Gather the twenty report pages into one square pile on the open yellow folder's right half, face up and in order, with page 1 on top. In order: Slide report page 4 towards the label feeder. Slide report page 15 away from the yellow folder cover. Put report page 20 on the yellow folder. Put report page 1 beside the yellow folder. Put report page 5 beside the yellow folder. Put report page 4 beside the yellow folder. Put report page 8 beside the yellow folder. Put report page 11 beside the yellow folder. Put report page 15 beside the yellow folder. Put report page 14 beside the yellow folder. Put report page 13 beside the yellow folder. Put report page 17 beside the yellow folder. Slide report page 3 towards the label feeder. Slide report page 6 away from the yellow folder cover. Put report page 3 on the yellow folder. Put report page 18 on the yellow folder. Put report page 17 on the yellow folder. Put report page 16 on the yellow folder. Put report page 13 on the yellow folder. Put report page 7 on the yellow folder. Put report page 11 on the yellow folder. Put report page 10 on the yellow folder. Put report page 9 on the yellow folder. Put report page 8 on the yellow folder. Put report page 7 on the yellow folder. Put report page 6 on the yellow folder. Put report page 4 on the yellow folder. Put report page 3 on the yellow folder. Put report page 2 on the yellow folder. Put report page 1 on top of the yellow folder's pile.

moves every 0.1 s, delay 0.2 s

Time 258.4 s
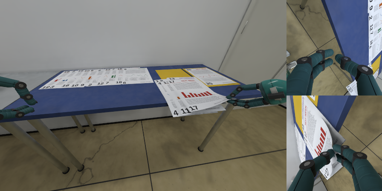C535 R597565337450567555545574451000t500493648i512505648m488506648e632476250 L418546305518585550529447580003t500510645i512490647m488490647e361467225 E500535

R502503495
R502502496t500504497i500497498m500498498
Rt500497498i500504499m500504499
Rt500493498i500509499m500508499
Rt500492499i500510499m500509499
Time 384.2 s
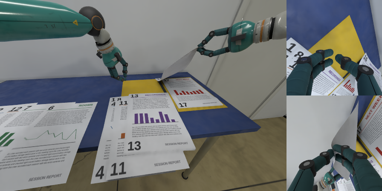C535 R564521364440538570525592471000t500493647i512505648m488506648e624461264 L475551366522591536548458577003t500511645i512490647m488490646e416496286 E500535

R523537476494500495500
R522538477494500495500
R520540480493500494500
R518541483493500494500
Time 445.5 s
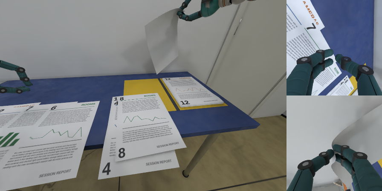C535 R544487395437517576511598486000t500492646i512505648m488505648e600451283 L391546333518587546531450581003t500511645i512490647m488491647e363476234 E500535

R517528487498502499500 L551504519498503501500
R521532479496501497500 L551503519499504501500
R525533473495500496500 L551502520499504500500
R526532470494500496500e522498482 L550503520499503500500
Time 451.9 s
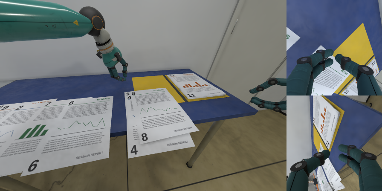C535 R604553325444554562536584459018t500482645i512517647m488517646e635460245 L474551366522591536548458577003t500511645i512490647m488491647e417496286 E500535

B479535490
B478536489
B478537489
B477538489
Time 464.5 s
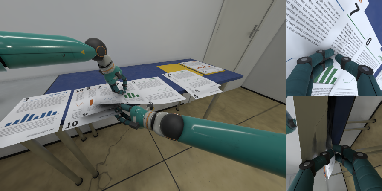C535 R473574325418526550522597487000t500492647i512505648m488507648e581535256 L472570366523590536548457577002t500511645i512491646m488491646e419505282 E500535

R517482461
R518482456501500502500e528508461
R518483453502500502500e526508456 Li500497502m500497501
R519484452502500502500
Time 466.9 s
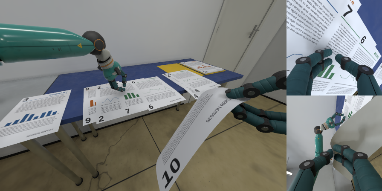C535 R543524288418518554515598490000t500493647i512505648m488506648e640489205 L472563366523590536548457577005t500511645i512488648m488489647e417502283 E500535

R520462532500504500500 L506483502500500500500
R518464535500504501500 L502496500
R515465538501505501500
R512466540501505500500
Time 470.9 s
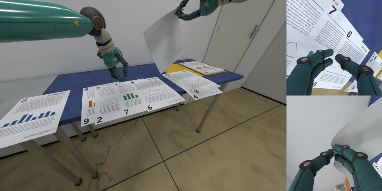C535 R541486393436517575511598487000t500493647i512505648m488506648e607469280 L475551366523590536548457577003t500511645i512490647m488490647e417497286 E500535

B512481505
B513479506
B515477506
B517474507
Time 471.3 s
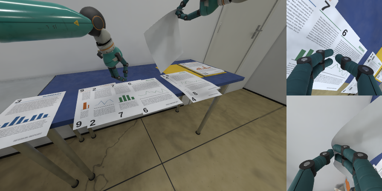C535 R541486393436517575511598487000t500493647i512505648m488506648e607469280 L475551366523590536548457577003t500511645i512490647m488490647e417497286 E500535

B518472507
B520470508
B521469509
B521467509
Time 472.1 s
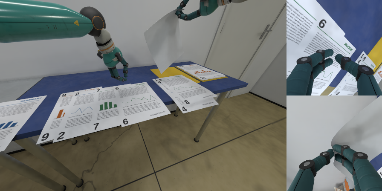C535 R541486393436517575511598487000t500493647i512505648m488506648e607469280 L475551366523590536548457577003t500511645i512490647m488490647e417497286 E500535

B525462511
B525461511
B525461511
B525461510
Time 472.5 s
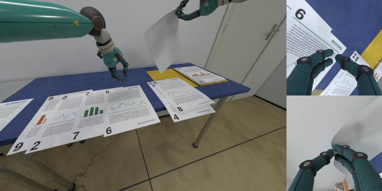C535 R541486393436517575511598487000t500493647i512505648m488506648e607469280 L475552366523591536548457577003t500511645i512490647m488490647e417496286 E500535

B525462510
B526462511
B525462511
B524463510
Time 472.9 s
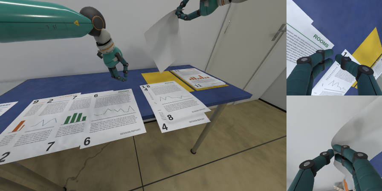C535 R541486393436517575511598487000t500493647i512505648m488506648e607469280 L475551366523591536548457577003t500511645i512490647m488490647e417496286 E500535

B524464510
B523465510
B522466509
B521467509
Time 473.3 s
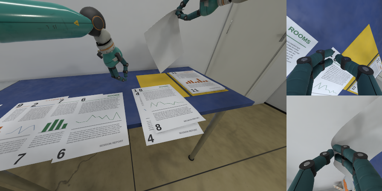C535 R541486393436517575511598487000t500493647i512505648m488506648e607469280 L475551366523590536548457577003t500511645i512490647m488490647e417497286 E500535

B520469509
B519471508
B518473507
B517475507
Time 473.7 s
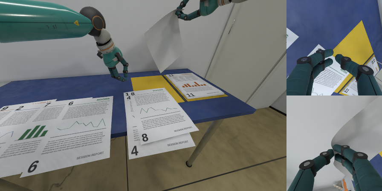C535 R541486393436517575511598487000t500493647i512505648m488506648e607469280 L475551366523591536548458577003t500511645i512490647m488490647e417496286 E500535

B515477506
B514479506
B512481505
B510484504
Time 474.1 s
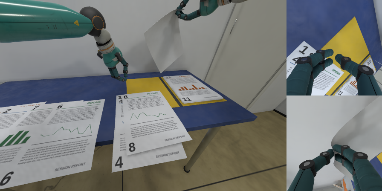C535 R541486393436517575511598487000t500493647i512505648m488506648e607469280 L475552366523591536548458577003t500511645i512490647m488490647e417496285 E500535

B508487504
B507489503
B506492502
B504495501
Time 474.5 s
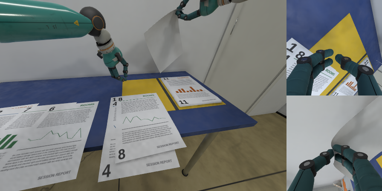C535 R541486393436517575511598487000t500493647i512505648m488506648e607469280 L475551366523591536548458577003t500511645i512490647m488490647e417496285 E500535

B502497501
hold
hold
hold
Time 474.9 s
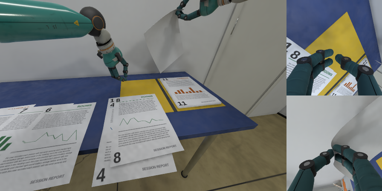C535 R541486393436517575511598487000t500493647i512505648m488506648e607469280 L475552366523591536548458577003t500511645i512490647m488490647e417496285 E500535

hold
hold
hold
hold
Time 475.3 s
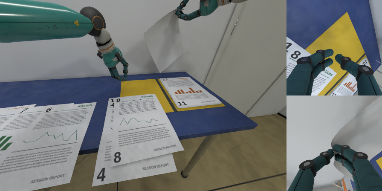C535 R541486393436517575511598487000t500493647i512505648m488506648e607469280 L475551366523591536548457577003t500511645i512490647m488490647e417496286 E500535

R497502498500499500500
R496506495500498500500
R498514492500498500500
R503520490499499499500
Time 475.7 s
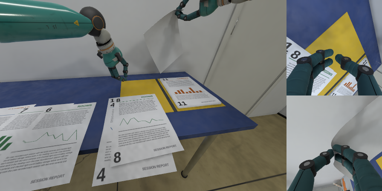C535 R540487393435517574512598487000t500493647i512505648m488506648e607469280 L475551366523590536548457577003t500511645i512490647m488490647e417496286 E500535

R512528484498499498500
R519531478497499497500
R524533473495500496500
R527531471494500495500
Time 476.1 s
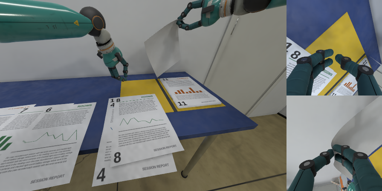C535 R543497386435520573514598485000t500493647i512505648m488506648e611474277 L475552366523590536548457577003t500511645i512490647m488490647e417496286 E500535

R528532470494499495500
R528532470494499495500
R528532471494500495500
R527532472494500495500
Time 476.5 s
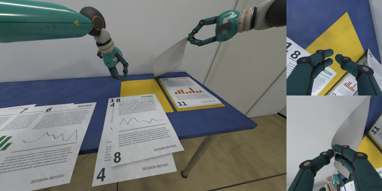C535 R555511374436531571521595477000t500493647i512505648m488506648e621474267 L475551366523590536548457577003t500511645i512490647m488490647e417496286 E500535

R526534472494500494500
R525535473494500494500
R525538475494499495500
R524539478494499495500
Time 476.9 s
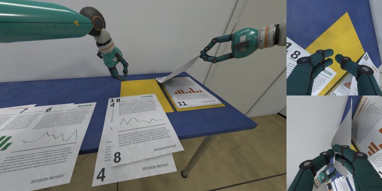C535 R567526361440543568529590468000t500493647i512505648m488506648e628474257 L475551366523590536548457577003t500511645i512490647m488490647e417497286 E500535

R522541480493500494500
R520542481493500493500
R518542484493500493500
R515540487493500494500e497504505
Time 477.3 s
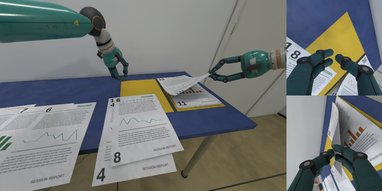C535 R578545351444554562536584460000t500493647i512505648m488506648e631477252 L475551366523591536548457577003t500511645i512490647m488490647e417497286 E500535

R512536489493500494500
R509529492494500495500
R506516496
R503506498499500499500
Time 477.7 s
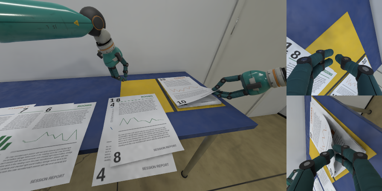C535 R584561345449565556544576452000t500493647i512505648m488506648e631479253 L475551366523591536548458577003t500511645i512490647m488490647e417496286 E500535

hold
hold
hold
hold
R499499500
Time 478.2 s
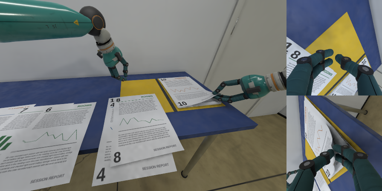C535 R585564344450567555545575451000t500493647i512505648m488506648e630480254 L475551366523591536548457577003t500511645i512490647m488490647e417496286 E500535

hold
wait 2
R502501497
R504503495t500507497
R503502496t500503497i500498498m500497498
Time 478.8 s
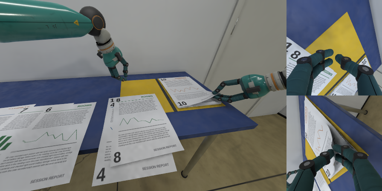C535 R585564344450567555545575451000t500493647i512505648m488506648e630480254 L475551366523591536548457577003t500511645i512490647m488490647e417496286 E500535

Rt500497498i500504499m500503499
Rt500492498i500509499m500508499
Rt500492499i500510499m500509499
Ri500507500
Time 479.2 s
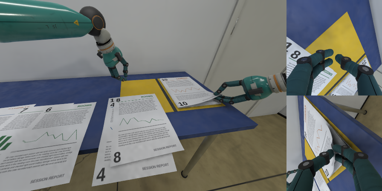C535 R586565343450567555545575451000t500492646i512505647m488506647e631480252 L475551366523591536548457577003t500511645i512490647m488490647e417496286 E500535

Rt500498500m500503500
hold
R502500498
R512498487
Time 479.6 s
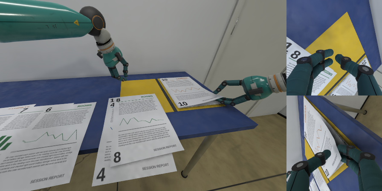C535 R586565343450567555545575451014t500484645i512515646m488515646e631480252 L475551366523591536548457577003t500511645i512490647m488490647e417496286 E500535

R522496475501500501500t500498500i500502500m500502500
R526489471503500503500
R524482472505499504500t500498500i500502500
R522475475507498506500
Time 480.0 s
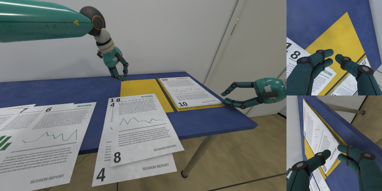C535 R592563336449566556544576451015t500484645i512515647m488516646e634479246 L475551366523590536548457577003t500511645i512490647m488490647e417496286 E500535

R519474479507498507500
R512483487505499505500
hold
hold
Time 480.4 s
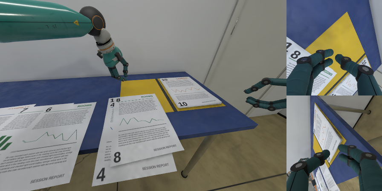C535 R602553325443556561538583459018t500482645i512517647m488517647e640477230 L475551366523590536548457577003t500511645i512490647m488490647e417496286 E500535

hold
hold
hold
hold
R500501500
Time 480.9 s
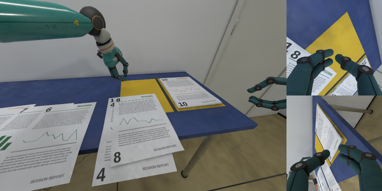C535 R602552325442554561537584460018t500482645i512517647m488517647e640477228 L475551366523591536548457577003t500511645i512490647m488490647e417496286 E500535

hold
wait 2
B499501500
B498503499
B497506498
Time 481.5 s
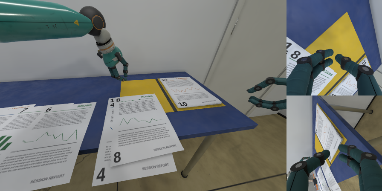C535 R602552325442554561537584460018t500482645i512517647m488517647e640477228 L475551366523591536548457577003t500511645i512490647m488490647e417496286 E500535

B495509497
B492512496
B490514496
B489517495
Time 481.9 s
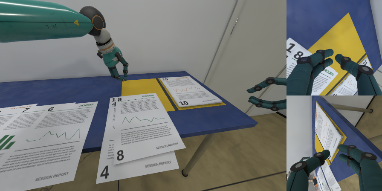C535 R602553325442554561537584460018t500482645i512517647m488517647e641477229 L475551366523591536548458577003t500511645i512490647m488490647e417496286 E500535

B487520494
B486523493
B485525492
B483528491
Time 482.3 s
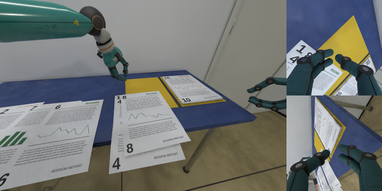C535 R602552325442554561537584460018t500482645i512517647m488517647e641477229 L475551366523591536548458577003t500511645i512490647m488490647e418496286 E500535

B481530491
B480531490
B479533490
B479535489
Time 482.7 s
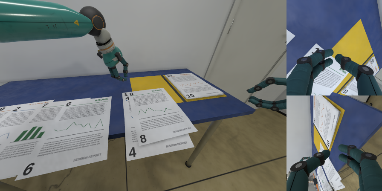C535 R602552325442554561537584460018t500482645i512517647m488517647e642477230 L475551366523591536548458577003t500511645i512490647m488490647e418496287 E500535

B478536489
B477537488
B476538488
B476538488
